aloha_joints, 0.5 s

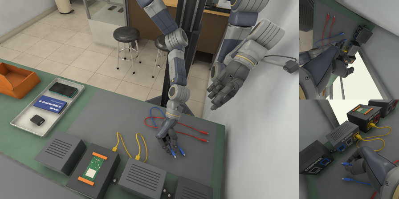R joints -88 40 82 66 -67 -34 111, 529 107 53, 48 58 -65, 58 -77 -26, 0, tips 14 37 124, 16 56 126, 6 45 63, -10 43 56, -22 42 51. L joints 15 18 -3 131 31 -105 161, 470 182 337, 89 -45 -7, 7 -3 100, 8, tips 15 -30 124, 16 -64 125, 6 -44 74, -10 -41 66, -21 -40 59. Torso joints 653. Base. Camera 802 85 706, -59 -18 -78, -33 94 3
[0.269, 0.308, -0.047, 2.291, 0.534, -1.832, 2.804, 0.09, 0.015, -0.030, 0.124, 0.016, -0.064, 0.125, 0.006, -0.044, 0.074, -0.010, -0.041, 0.066, -0.021, -0.040, 0.059, -1.528, 0.700, 1.424, 1.148, -1.174, -0.586, 1.940, 0.00, 0.014, 0.037, 0.124, 0.016, 0.056, 0.126, 0.006, 0.045, 0.063, -0.010, 0.043, 0.056, -0.022, 0.042, 0.051, 0.653, 0.000, 0.000, 0.000]

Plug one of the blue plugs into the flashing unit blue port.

[0.269, 0.308, -0.047, 2.291, 0.534, -1.832, 2.804, 0.09, 0.015, -0.030, 0.124, 0.015, -0.063, 0.125, 0.006, -0.044, 0.074, -0.010, -0.041, 0.067, -0.021, -0.040, 0.059, -1.457, 0.778, 1.513, 1.206, -0.825, -0.679, 1.789, 0.00, 0.017, 0.056, 0.117, 0.020, 0.035, 0.117, 0.006, 0.045, 0.063, -0.010, 0.043, 0.056, -0.021, 0.041, 0.051, 0.653, 0.000, 0.000, 0.000]
